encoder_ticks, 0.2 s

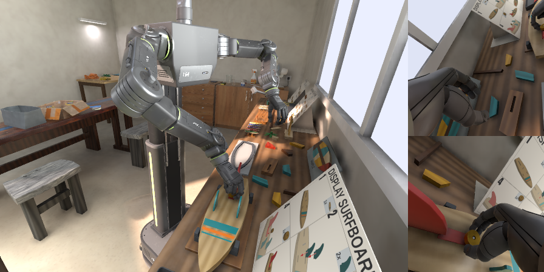R joints 66 40 -121 106 9 -60 109, 443 -149 66, 0 0 -100, 100 -1 0, 23, tips 13 21 104, 20 56 105, 5 56 105, -8 34 55, -18 33 50. L joints 96 74 -127 134 33 -42 62, 404 222 230, 0 0 -100, -91 41 0, 30, tips 12 -17 104, 17 -60 105, 3 -61 105, -11 -61 102, -23 -63 92. Torso joints 899. Base. Camera 737 -643 517, -61 69 -39, 75 66 2
2804,2498,675,3257,2154,1371,3289,23,13,21,104,20,56,105,5,56,105,-8,34,55,-18,33,50,3143,2885,598,3572,2425,1568,2749,30,12,-17,104,17,-60,105,3,-61,105,-11,-61,102,-23,-63,92,899,0,0,2048

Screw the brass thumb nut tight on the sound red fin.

2747,2443,754,3231,2241,1170,3440,5,15,39,99,19,48,103,5,46,102,-8,34,52,-18,33,48,3142,2885,598,3572,2423,1567,2750,30,12,-17,104,17,-60,105,3,-61,105,-11,-61,102,-23,-63,92,899,0,0,2048
